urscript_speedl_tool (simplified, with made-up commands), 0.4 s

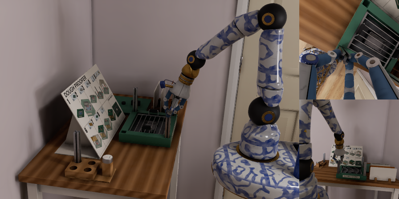R 105 613 1428, -36 93 6, 15 0 99, 9, tips 0 -26 145, 5 3 146, -4 3 145. Base. Camera 767, 1 36 93, 100 -4 0

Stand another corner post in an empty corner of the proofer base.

speedl(in_tool([0.000, 0.000, 0.000, 0.00, 0.00, 0.00]), a=5)
rq_move(198)
set_thumb([0.000, -0.066, 0.018])
set_index([0.061, 0.035, 0.046])
set_middle([-0.064, 0.038, 0.048])
set_base([0.000, 0.000, 0.000])
